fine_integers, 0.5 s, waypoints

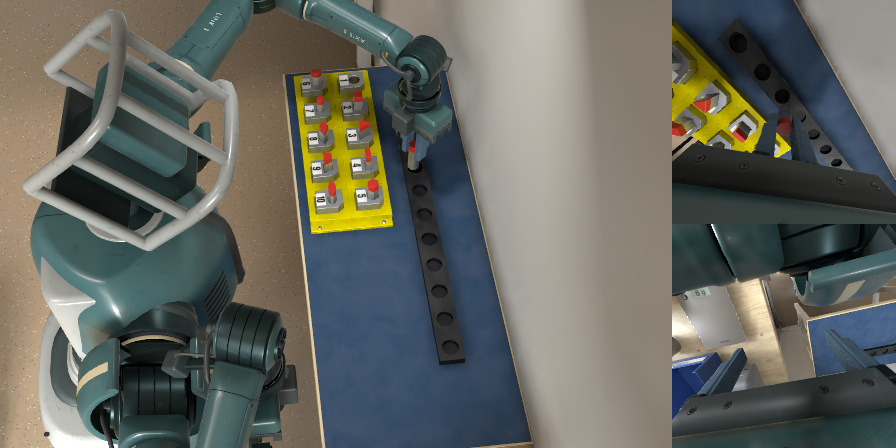R 180 -281 304, 0 0 -100, 0 100 0, 110. L 464 311 67, 0 0 -100, 62 -78 0, 18. Base. Camera 218 -812 1429, 6 58 -81, 99 -11 -1
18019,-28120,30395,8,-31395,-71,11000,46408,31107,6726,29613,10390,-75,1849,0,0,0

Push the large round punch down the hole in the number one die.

17994,-28112,30400,8,-31398,-67,11000,41348,50583,8977,29620,10409,-57,1011,-3,12,0
